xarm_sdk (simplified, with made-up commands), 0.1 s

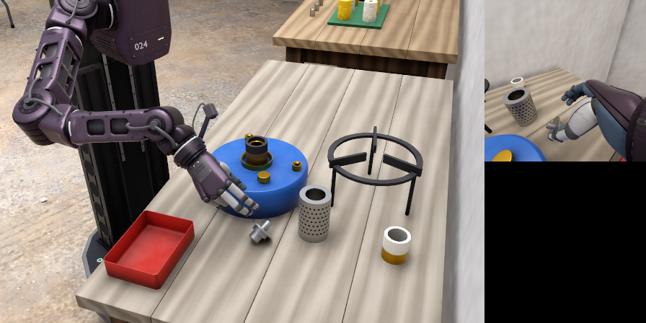R 649 -199 903, 36 57 -74, 85 -53 1, 56, tips 12 4 105, 20 73 106, 5 72 106, -9 34 50, -18 34 45. Base. Camera 1173 -723 1474, -59 59 -55, 72 70 -3
arm.set_servo_cartesian([649.0, -199.4, 902.6, 179.4, -42.1, 58.5])
arm.set_gripper_position(586)
arm.move_thumb(12.4, 4.5, 105.3)
arm.move_index(20.4, 73.2, 106.2)
arm.move_middle(5.4, 72.0, 106.1)
arm.move_ring(-8.6, 34.4, 50.4)
arm.move_little(-18.2, 33.7, 45.4)
base.move(0.0, 0.0, 0.0)

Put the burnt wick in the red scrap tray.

arm.set_servo_cartesian([620.0, -165.0, 933.3, 179.8, -44.4, 61.2])
arm.set_gripper_position(843)
arm.move_thumb(12.8, -7.4, 104.4)
arm.move_index(19.6, 84.4, 105.6)
arm.move_middle(5.4, 86.2, 104.6)
arm.move_ring(-8.6, 32.4, 53.4)
arm.move_little(-17.4, 33.5, 48.8)
base.move(0.2, -0.1, 0.0)
